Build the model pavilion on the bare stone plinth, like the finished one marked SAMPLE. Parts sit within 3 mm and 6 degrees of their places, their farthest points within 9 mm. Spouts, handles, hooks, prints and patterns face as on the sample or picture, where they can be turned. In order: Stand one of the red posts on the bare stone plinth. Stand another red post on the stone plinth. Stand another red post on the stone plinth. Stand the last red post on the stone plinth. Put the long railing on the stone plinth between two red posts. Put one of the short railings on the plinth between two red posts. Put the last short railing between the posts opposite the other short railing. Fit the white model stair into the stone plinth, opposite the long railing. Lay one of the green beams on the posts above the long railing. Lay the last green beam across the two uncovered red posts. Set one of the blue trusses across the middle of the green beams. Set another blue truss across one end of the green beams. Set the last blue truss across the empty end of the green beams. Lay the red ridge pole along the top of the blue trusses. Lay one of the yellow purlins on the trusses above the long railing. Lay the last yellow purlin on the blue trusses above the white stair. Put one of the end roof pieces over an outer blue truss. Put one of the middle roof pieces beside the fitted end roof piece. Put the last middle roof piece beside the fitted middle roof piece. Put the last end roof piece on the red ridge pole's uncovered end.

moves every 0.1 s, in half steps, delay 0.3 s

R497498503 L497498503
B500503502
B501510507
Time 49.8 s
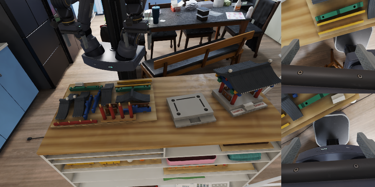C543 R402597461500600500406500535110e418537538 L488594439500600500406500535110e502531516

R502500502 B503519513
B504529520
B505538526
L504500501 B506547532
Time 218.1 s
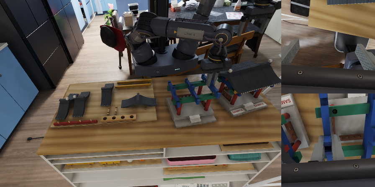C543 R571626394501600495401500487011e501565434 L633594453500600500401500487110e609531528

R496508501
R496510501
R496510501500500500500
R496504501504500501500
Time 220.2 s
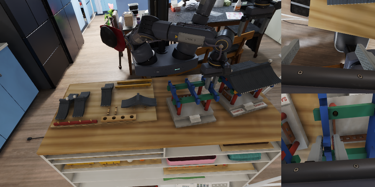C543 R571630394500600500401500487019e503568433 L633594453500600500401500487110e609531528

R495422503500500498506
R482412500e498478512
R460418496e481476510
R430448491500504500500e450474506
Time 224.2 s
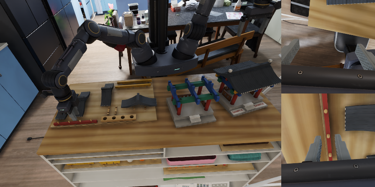C543 R407647375500600500498500600025e429573448 L632594453500600500401500487110e609531527

hold
R503498503
hold
R504498501
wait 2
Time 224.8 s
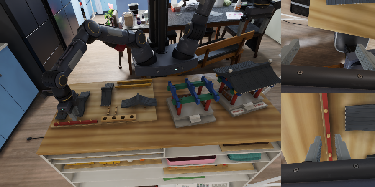C543 R407648375500600500498500600025e429572448 L632594453500600500401500487110e609531527

hold
R500506502
R499518504
R499534504
R502544502
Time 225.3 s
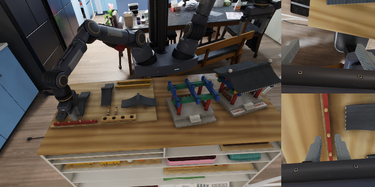C543 R408648374500600500498500600025e429572448 L632594453500600500401500487110e609531527

R502542502
R500532502
R500520502
R502512502
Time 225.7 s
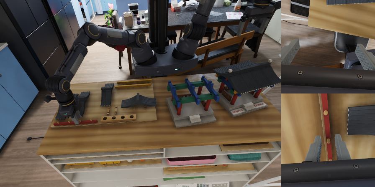C543 R408656375500600500498500600025e428575447 L632594453500600500401500487110e609531527

R502504502
hold
hold
R500496502500500500474
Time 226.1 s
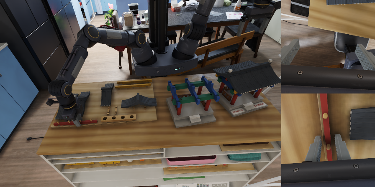C543 R407660375500600500498500600025e428577447 L632594453500600500401500487110e609531527

hold
hold
hold
hold
hold
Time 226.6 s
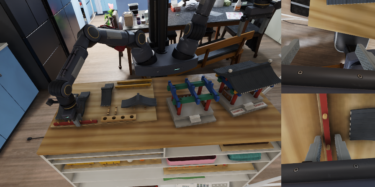C543 R407660375500600500498500600025e428577447 L632594453500600500401500487110e609531527

hold
hold
R502490502
R506480501
R520462504
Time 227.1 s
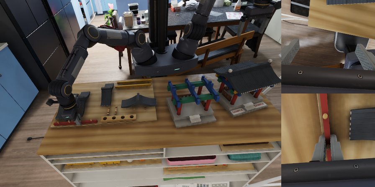C543 R407660375500600500498500600008e428577447 L632594453500600500401500487110e609531527

R538450506
R563444509
R585448512e520450521
R599454515500498500500
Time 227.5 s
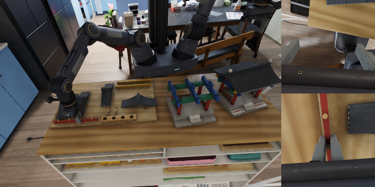C543 R410655375500600500498500600008e428574447 L632594453500600500401500487110e609531527

R601458515
R601460515500498498500
R599462513500498498500
R601462513500498500500
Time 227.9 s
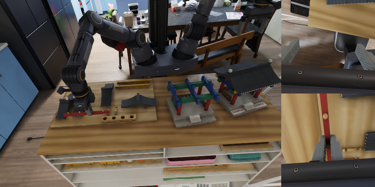C543 R428644377499600500497500600008e433563452 L632594453500600500401500487110e609531527

R601460515500496500500
R603460516e527476506
R603460514
R601462513500498500500
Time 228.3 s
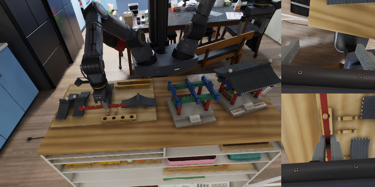C543 R449637380499600500496500600008e440555454 L633594453500600500401500487110e609531527

R599460515500496500500
R601460515
R601462515500498498500
R601462513500498498500e534496485
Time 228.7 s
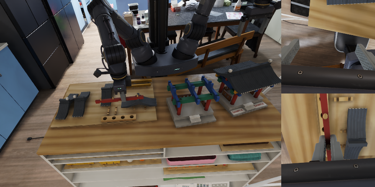C543 R471628382499600500493500600008e447550454 L633594453500600500401500487110e609531527

R599462513500496500500e536500483
R599462513e541500482
R601460515500498500500
R603460516500498498500
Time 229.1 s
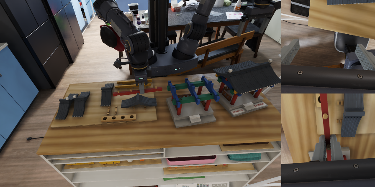C543 R493620385500600500492500600008e455547453 L633594453500600500401500487110e609531527

R599462515500496498500
R599462513500496500500
R599460513500496500500
R599462515
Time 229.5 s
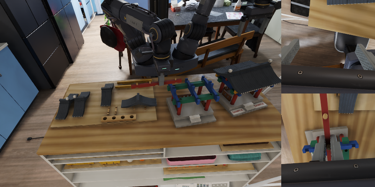C543 R515612387500600500490500599008e465547449 L633594453500600500401500487110e609531527

R599464515e571516482
R599478515e574522481
R589500513e569524484
R565534510e546522487
